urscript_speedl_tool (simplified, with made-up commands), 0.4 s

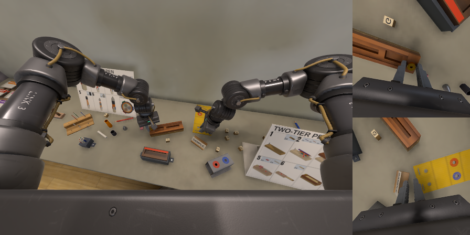R 143 570 336, -23 96 15, 28 -8 96, 14. L -150 611 364, 0 100 0, -94 0 -33, 27. Base. Head 0 54. Camera 668, 0 81 59, 100 0 0

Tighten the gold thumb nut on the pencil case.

right: speedl(in_tool([0.000, 0.000, 0.000, 0.00, 0.00, 0.00]), a=5)
right: rq_move(223)
left: speedl(in_tool([0.000, 0.000, 0.000, 0.00, 0.00, -1.89]), a=5)
left: rq_move(190)
set_base([0.000, 0.000, 0.000])
set_head([0.00, 0.00])
